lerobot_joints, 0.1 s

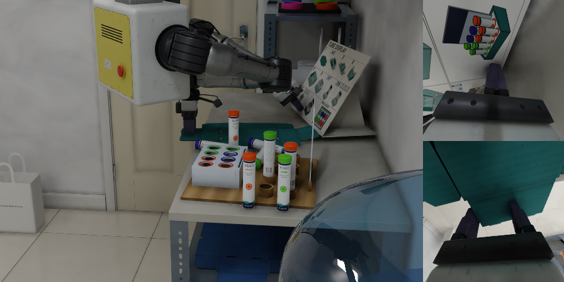R joints 73 -6 -108 113 76 -86 156, 219 100 873, -9 -12 -99, -54 -83 15, 63. L joints 82 20 -107 80 50 -43 -28, 663 40 898, 57 -24 -78, -73 28 -62, 0. Torso joints 358. Base. Camera -741 -1607 1528, 49 80 -34, 85 -52 0
{"right_j1.pos": 72.6, "right_j2.pos": -6.2, "right_j3.pos": -108.0, "right_j4.pos": 113.3, "right_j5.pos": 75.7, "right_j6.pos": -86.1, "right_j7.pos": 155.7, "right_grip.pos": 67, "left_j1.pos": 81.7, "left_j2.pos": 19.9, "left_j3.pos": -107.5, "left_j4.pos": 80.4, "left_j5.pos": 49.7, "left_j6.pos": -43.2, "left_j7.pos": -28.0, "left_grip.pos": 0, "t1.pos": 358.0, "forward.pos": 0.0, "left.pos": 0.0, "turn_left.pos": 0.0}

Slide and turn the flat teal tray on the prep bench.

{"right_j1.pos": 72.7, "right_j2.pos": -5.7, "right_j3.pos": -108.2, "right_j4.pos": 113.9, "right_j5.pos": 75.9, "right_j6.pos": -86.3, "right_j7.pos": 156.2, "right_grip.pos": 64, "left_j1.pos": 81.2, "left_j2.pos": 18.9, "left_j3.pos": -107.7, "left_j4.pos": 77.8, "left_j5.pos": 50.1, "left_j6.pos": -42.8, "left_j7.pos": -28.6, "left_grip.pos": 0, "t1.pos": 357.5, "forward.pos": 0.0, "left.pos": 0.0, "turn_left.pos": 0.0}
